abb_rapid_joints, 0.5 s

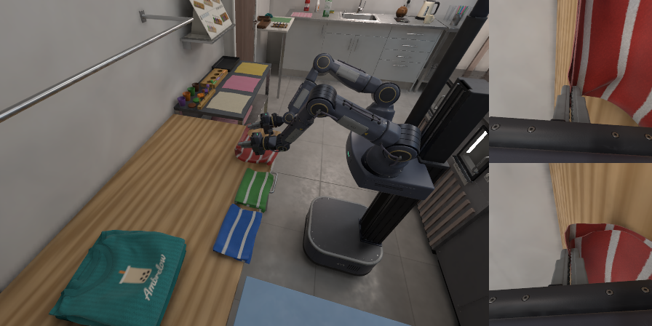R joints 5 73 16 86 -3 -47 -122, 705 -41 910, 93 24 -29, -30 0 -95, 3. L joints -6 69 -6 89 10 -51 70, 708 125 909, 95 -1 -30, -30 1 -95, 3. Torso joints 579. Base. Camera 435 988 1650, 20 -69 -69, -96 -28 0
T_ROB_R: MoveAbsJ [5.0,73.0,15.9,86.3,-2.7,-46.7,-121.7], vmax, fine, tool0;
T_ROB_R: g_MoveTo 2.6;
T_ROB_L: MoveAbsJ [-6.5,69.2,-5.7,88.8,10.5,-50.9,70.3], vmax, fine, tool0;
T_ROB_L: g_MoveTo 2.6;
Set_torso [579.3];
Set_base [0.0,0.0,0.0];

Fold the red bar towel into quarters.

T_ROB_R: MoveAbsJ [4.9,68.4,16.3,99.8,1.7,-52.4,-122.9], vmax, fine, tool0;
T_ROB_R: g_MoveTo 0.0;
T_ROB_L: MoveAbsJ [-7.6,63.9,-5.8,102.1,11.8,-55.0,70.8], vmax, fine, tool0;
T_ROB_L: g_MoveTo 0.3;
